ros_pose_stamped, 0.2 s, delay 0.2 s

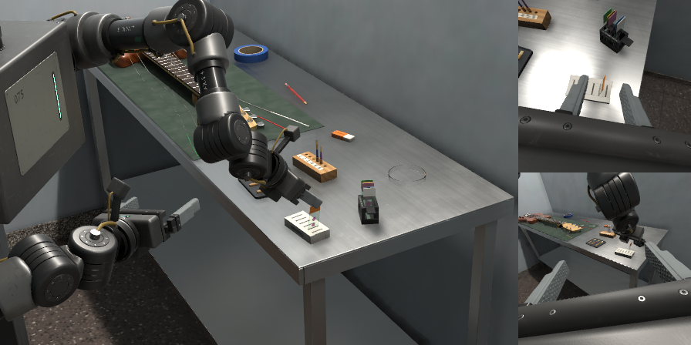R 428 -180 258, 20 97 -11, 97 -19 15, 110. L 614 146 112, 41 59 -70, 70 -69 -17, 46. Camera 900 -1366 959, -22 86 -46, 97 22 -5
right_pose: {position: {x: 0.4282, y: -0.1800, z: 0.2578}, orientation: {x: -0.540, y: -0.512, z: -0.549, w: 0.381}}
right_gripper: {position: 0.1100}
left_pose: {position: {x: 0.6142, y: 0.1462, z: 0.1122}, orientation: {x: -0.862, y: -0.325, z: -0.323, w: 0.218}}
left_gripper: {position: 0.0462}

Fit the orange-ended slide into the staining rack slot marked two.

right_pose: {position: {x: 0.4287, y: -0.1796, z: 0.2576}, orientation: {x: -0.540, y: -0.512, z: -0.548, w: 0.381}}
left_pose: {position: {x: 0.6201, y: 0.1524, z: 0.1048}, orientation: {x: -0.863, y: -0.321, z: -0.324, w: 0.216}}
left_gripper: {position: 0.0212}
